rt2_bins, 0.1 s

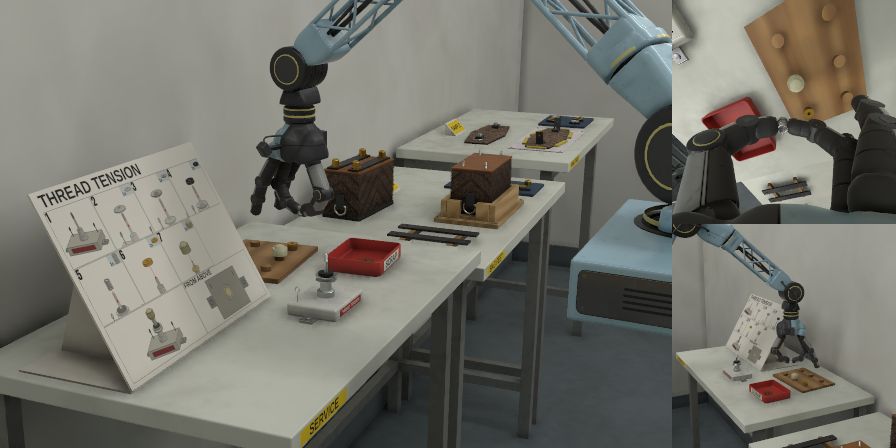R 792 -192 101, 0 -1 -100, 94 -33 1, 8, tips 0 -19 157, 30 96 176, 0 13 160, -30 96 176. Camera -93 1389 578, 44 -86 -27, -89 -46 0

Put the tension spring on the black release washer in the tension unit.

0 113 139 132 128 128 151 255 128 128 128 128 128 128 128 128 128 128 128 128
